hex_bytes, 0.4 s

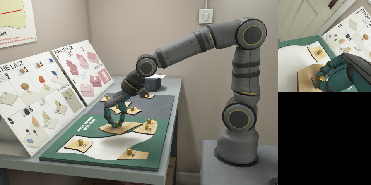R -86 351 769, 1 100 1, -100 1 2, 7, tips 13 27 104, 20 46 106, 5 47 105. Base. Camera 1244, -1 31 95, 100 3 0

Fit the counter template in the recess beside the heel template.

A9B8FA8FB7FE7ED596FFF800800800800800800800800800800800800
